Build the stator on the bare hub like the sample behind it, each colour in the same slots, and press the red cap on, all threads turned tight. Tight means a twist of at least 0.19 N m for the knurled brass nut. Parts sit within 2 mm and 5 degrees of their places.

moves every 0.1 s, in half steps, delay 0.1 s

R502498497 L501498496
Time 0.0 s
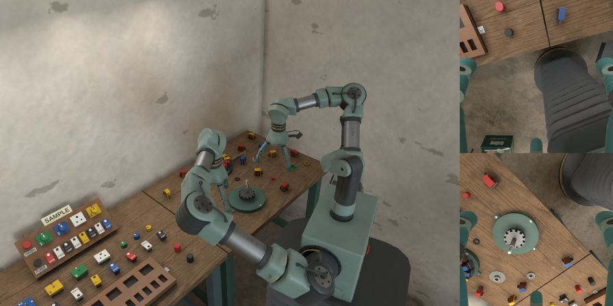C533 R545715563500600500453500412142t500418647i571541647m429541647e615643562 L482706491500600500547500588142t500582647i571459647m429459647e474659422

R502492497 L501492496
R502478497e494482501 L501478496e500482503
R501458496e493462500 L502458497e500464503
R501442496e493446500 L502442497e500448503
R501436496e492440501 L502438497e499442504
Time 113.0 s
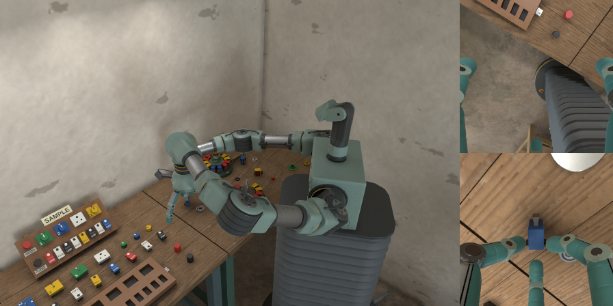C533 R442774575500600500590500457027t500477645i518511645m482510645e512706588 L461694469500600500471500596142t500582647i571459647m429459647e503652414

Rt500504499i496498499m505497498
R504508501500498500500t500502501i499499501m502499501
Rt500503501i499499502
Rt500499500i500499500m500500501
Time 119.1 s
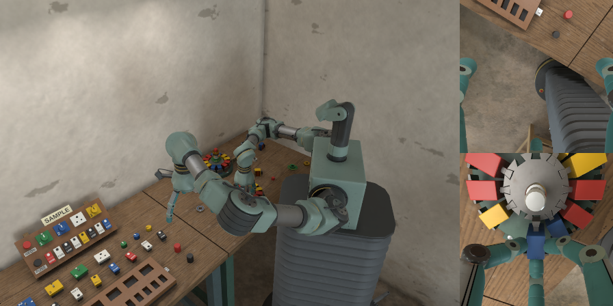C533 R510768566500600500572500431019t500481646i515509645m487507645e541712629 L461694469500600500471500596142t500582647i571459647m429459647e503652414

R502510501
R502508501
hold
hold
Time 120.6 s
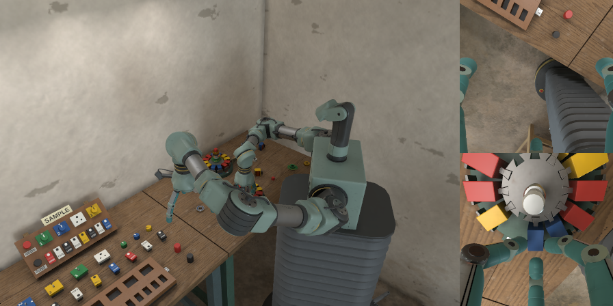C533 R511768566500600500572500431024t500478646i517510645m484509645e541712629 L461694469500600500471500596142t500582647i571459647m429459647e503652414

R507398520500510500500
R518390553500530500500i503501501
R529402589500550500500
R539434622500570500500m499501500
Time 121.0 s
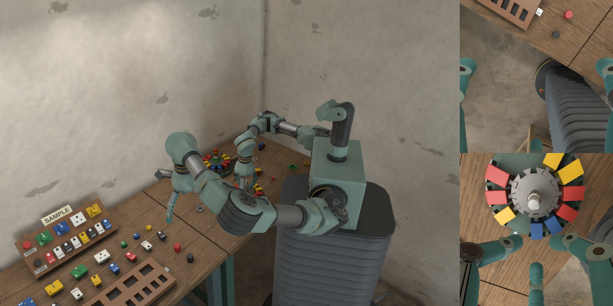C533 R511754570499600500567501426036t500473646i523513646m478513646e542704631 L461694469500600500471500596142t500582647i571459647m429459647e503652414

R545464644500580500500
R548492653498586499500t500500501
R548508656498588499500
R547518655500588500500
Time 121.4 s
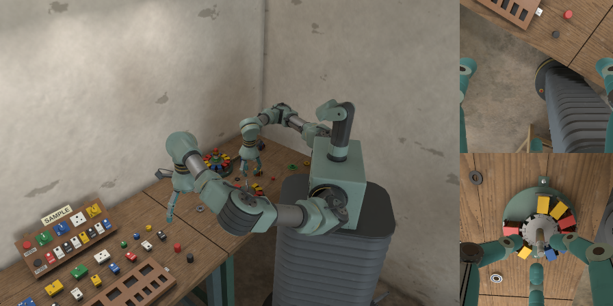C533 R517748591500600500531500405037t500473647i523513647m477514646e560700643 L461694469500600500471500596142t500582647i571459647m429459647e503652414

R546526652501586498500
R546534649501584498500
R545540644501582498500
R540548627502574501500
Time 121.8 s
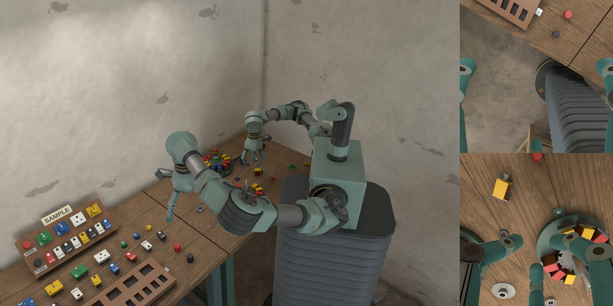C533 R524753615500600499486499401037t500473647i523513647m477514646e582701650 L461694469500600500471500596142t500582647i571459647m429459647e503652414

R534556608502562501500
R524564578502544501500
R517566550503528500500
R509558524
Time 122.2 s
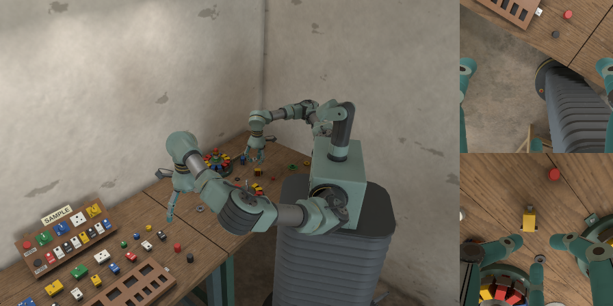C533 R529762631500600499455499411037t500473647i523513647m477514646e596701651 L461694469500600500471500596142t500582647i571459647m429459647e503652414

R506546509
R503528502500502500500
hold
hold
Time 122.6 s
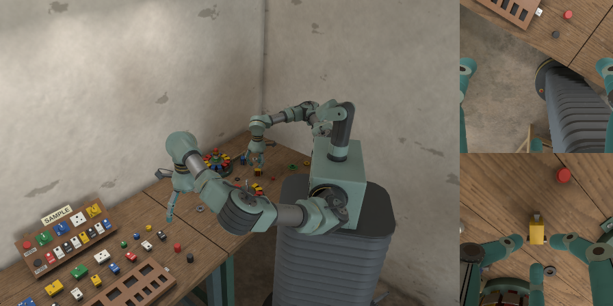C533 R529769634500600500451500413037t500473647i523513647m477514646e597702651 L461694469500600500471500596142t500582647i571459647m429459647e503652414

R502498497
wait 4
R501496496
hold
hold
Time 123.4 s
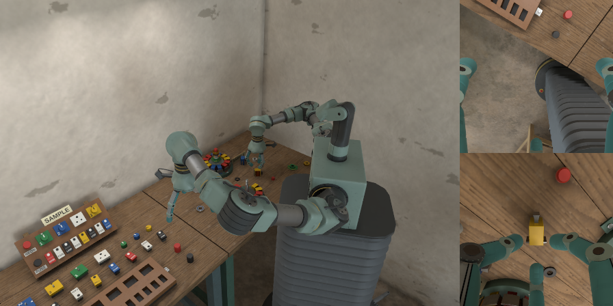C533 R530770634500600500451500413037t500473647i523513647m477514646e597703651 L461694469500600500471500596142t500582647i571459647m429459647e503652414

hold
R501508498t500502500i498499500m502499501
R501518498502498501500t500505499i495497499m504498499
R502534497t500502500i498499500m502499500
R502542497
